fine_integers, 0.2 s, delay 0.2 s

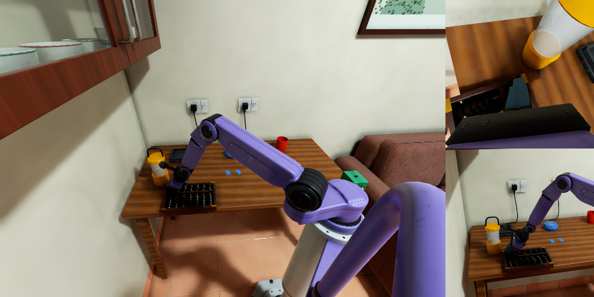R 639 145 47, 61 9 -79, 51 -80 30, 0. Camera 37 472 695, 53 -64 -56, -77 -64 0
63918,14508,4654,27085,9350,9684,0

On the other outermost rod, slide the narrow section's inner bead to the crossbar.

63035,15400,4435,27098,9344,9661,37
